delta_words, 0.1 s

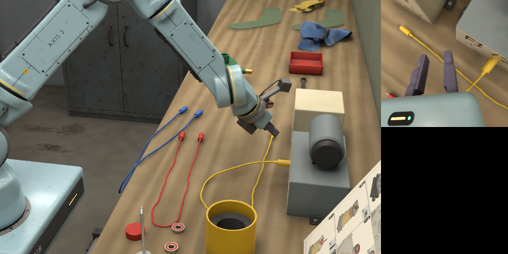R 191 605 1122, 58 74 34, 51 0 -86, 26. Base. Camera 1551, 0 47 88, 100 0 0

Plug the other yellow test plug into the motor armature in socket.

R right 5 down 2 away 19 ccw 9 B500500500
